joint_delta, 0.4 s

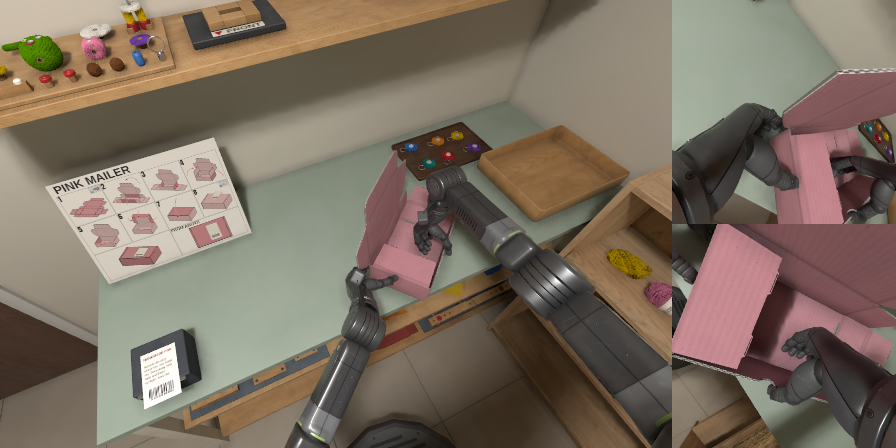R joints 66 11 -44 27 46 -90 -26, 558 -241 862, -56 -32 -77, 61 47 -64, 61, tips 17 14 125, 21 89 126, 4 90 125, -13 92 121, -28 91 108. L joints 24 7 -45 90 -3 -53 130, 538 -54 879, 45 -81 -38, -67 -59 46, 77, tips 6 5 123, 22 -79 125, 4 -95 125, -12 -100 122, -28 -82 109. Torso joints 354. Base. Camera 169 130 1640, 58 -13 -80, -28 -96 -4

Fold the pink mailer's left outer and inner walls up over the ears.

R504484496455499513484510t501506500i501514498m500515500r500500500l500501500 L477441506480364468563497t506501501i498507500m500499500r500500500l500501500 B500500500
